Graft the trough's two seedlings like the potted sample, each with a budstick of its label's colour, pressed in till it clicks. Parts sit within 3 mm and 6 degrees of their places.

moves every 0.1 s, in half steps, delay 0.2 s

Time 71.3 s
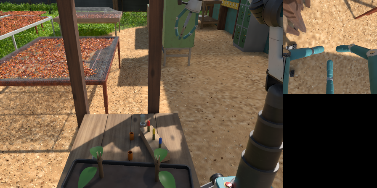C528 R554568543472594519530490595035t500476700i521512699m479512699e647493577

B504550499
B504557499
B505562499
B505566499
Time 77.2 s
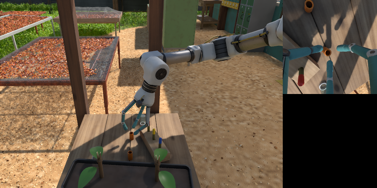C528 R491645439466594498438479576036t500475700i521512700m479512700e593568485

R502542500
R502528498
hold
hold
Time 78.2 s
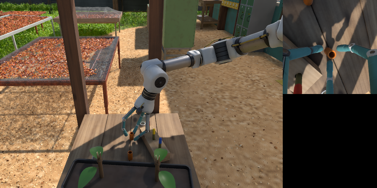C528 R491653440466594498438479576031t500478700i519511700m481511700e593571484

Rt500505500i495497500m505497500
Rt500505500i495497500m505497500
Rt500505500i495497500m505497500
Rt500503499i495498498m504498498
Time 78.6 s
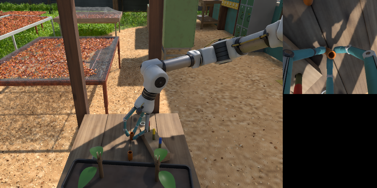C528 R491653440466594498438479576018t500484700i513507700m487507700e593571484

Rt500507497i490494495m510495495
Rt500509496i488493494m512493494
R502490498
R502474498500498500500i490494496
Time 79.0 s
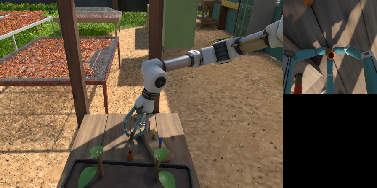C528 R491653440466594498438479576014t500486699i511506699m488507699e593571484

R501448492
R496422480502496498500
R493402461501494496500
R485392440501494496500
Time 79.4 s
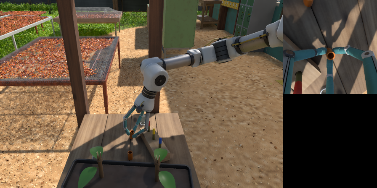C528 R490647439466594498438479575014t500486699i511506699m488507699e592569485

R482392422501492494500
R477396409501492494500
R474402403501490494500
R473408395501490494500
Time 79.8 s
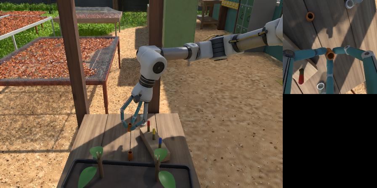C528 R488632430468595497435480573014t500486699i511506699m488507699e584566481

R472414391501490494500
R472418387501490494500
R469424384501490496500
R469426382501492496500e419486411
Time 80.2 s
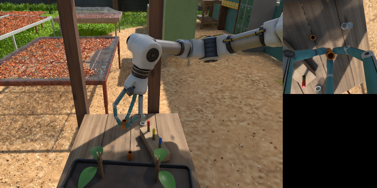C528 R484618414472596496430483569014t500486699i511506699m488507699e570565470

R468432378501492496500
R467436376501492496500
R467444376501492496500
R470454377501492496500
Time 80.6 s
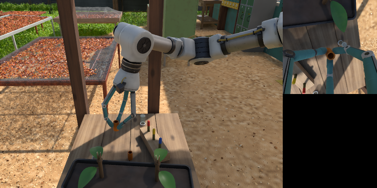C528 R478607395475597495426484566014t500486699i511506699m488507699e557562455

R474470391502492498500
R480488414500494498500
R488502443
hold
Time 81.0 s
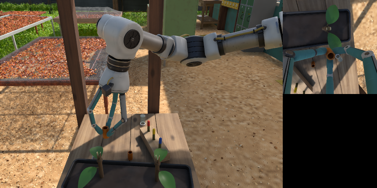C528 R473601375478597495423486562014t500486699i511506699m488507699e548557440

hold
R501500496
hold
hold
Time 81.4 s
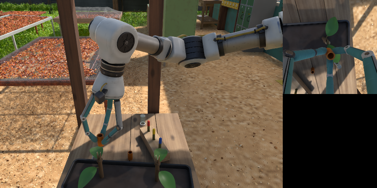C528 R472601371478597494423486562014t500486699i511506699m488507699e547557437

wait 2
R501498496
R501498492
R499498486502500500500e497504484
R499498484
R499500482
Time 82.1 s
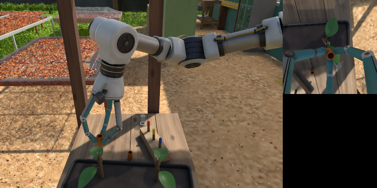C528 R472602371478597494423486562014t500486699i511506699m488507699e547557437

R499500484
R499502484m511492496
R499504486
R500506488
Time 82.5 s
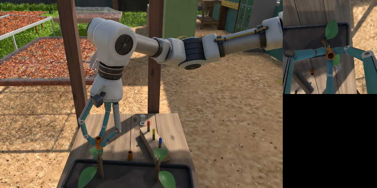C528 R471602368478597495423486562014t500486699i511506699m488507699e546558434

R501510492
R501512496
R502514498
R502512500
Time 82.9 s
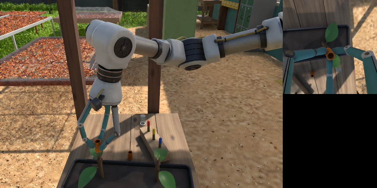C528 R471604367478597495423486562014t500486699i511506699m488506699e546558433

R502512500
R504512499
R504514497
R504514497
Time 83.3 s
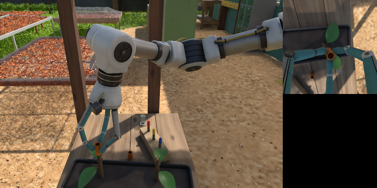C528 R471606367478597495423486562014t500486699i511506699m488506699e546559433

R502512498
R502512498
R502512500
R504514499
